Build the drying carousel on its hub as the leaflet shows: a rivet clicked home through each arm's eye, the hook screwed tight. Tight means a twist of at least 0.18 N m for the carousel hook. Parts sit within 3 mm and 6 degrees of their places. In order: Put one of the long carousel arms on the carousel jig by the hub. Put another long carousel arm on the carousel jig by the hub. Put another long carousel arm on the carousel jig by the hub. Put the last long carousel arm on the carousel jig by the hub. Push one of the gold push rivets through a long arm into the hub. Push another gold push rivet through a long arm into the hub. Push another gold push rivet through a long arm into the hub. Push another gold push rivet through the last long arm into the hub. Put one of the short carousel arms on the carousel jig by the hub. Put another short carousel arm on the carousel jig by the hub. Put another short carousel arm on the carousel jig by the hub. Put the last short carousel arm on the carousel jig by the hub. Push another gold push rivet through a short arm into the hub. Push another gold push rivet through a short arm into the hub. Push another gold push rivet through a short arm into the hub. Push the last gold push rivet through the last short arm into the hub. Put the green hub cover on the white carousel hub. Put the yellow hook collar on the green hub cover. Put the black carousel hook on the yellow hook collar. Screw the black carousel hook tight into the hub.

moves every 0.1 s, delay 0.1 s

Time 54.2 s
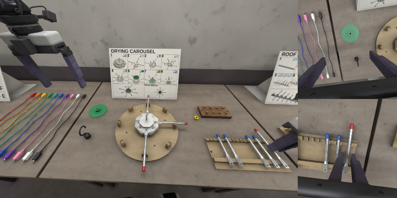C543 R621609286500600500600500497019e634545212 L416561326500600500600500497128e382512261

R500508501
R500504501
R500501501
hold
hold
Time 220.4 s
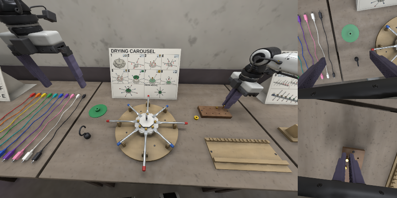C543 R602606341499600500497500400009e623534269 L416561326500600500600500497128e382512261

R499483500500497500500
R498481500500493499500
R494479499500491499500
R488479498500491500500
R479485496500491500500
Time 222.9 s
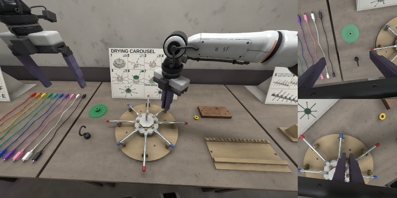C543 R514593325500600499567499426009e585522296 L416561326500600500600500497128e382512261

R475503496
R481508495
R486512495501500501500
R493511497
R498507499
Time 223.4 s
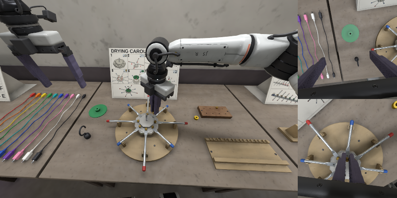C543 R503596322500600500568500427009e575523300 L416561326500600500600500497128e382512261

R500504500
R501503500
hold
hold
R500500500
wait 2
R500501500
R500503500
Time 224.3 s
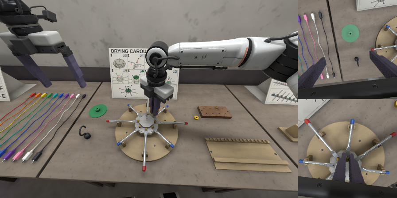C543 R503598322500600500568500427009e575524300 L416561326500600500600500497128e382512261

R500504500
R500504500
R500503499
hold
R499500499
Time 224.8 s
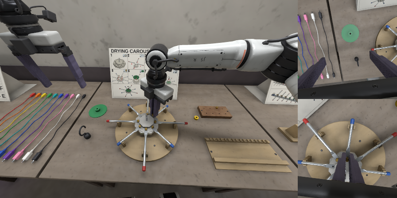C543 R503600322500600500568500427009e575525300 L416561326500600500600500497128e382512261

hold
R500500500
hold
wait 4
R499501500
R499502500
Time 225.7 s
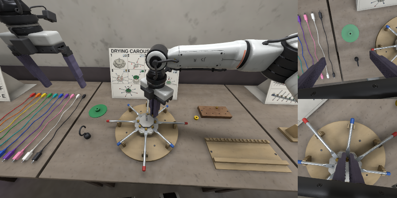C543 R503600322500600500568500427009e575525300 L416561326500600500600500497128e382512261

R500503500
R501503500
R501503500
R500503500
R500503500
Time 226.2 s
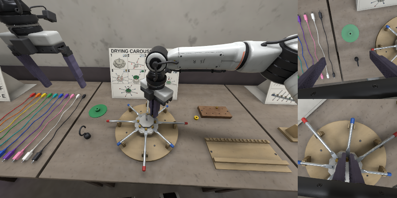C543 R502601322499600500568500427009e575526301 L416561326500600500600500497128e382512261

R500504500
R500505500
R499505500
hold
R500503500
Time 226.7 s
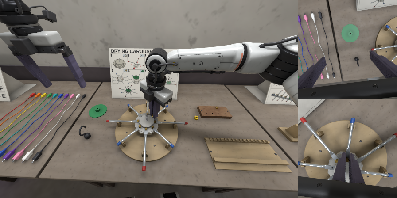C543 R502603322500600500568500427009e575526301 L416561326500600500600500497128e382512262

R500500500
hold
hold
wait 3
R500501500
R501502499
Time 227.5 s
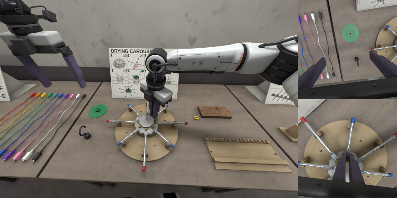C543 R502603322500600500568500427009e575526301 L416561326500600500600500497128e382512261

R501504500
R500505500
R500506500
R501507499
R501508499
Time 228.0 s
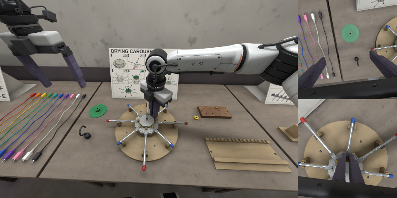C543 R502603322500600500568501427009e575527301 L416561326500600500600500497128e382512262

R501509499
R500509499
R500508499
R500509498
hold
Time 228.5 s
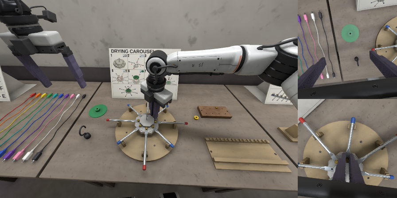C543 R503604322500600501568501427009e575527301 L416561326500600500600500497128e382512262

R500510498
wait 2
R500508498
R500506497
R500504497
R501502498
R501502498
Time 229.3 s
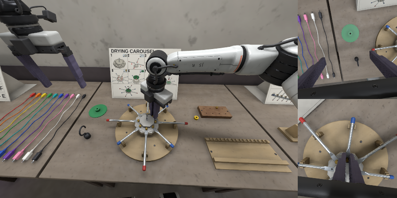C543 R503604322500600501568501427009e575527301 L416561326500600500600500497128e382512262

R501501499
hold
R501501499
hold
hold
R501501499499500499514
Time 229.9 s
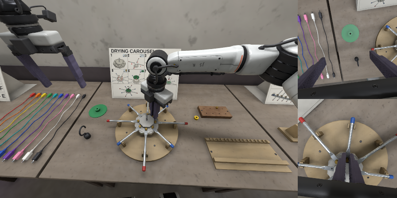C543 R503604322499600500568501427009e575527301 L416561326500600500600500497128e382512261

R501501499499500499509
hold
R501501499500500500500
hold
hold
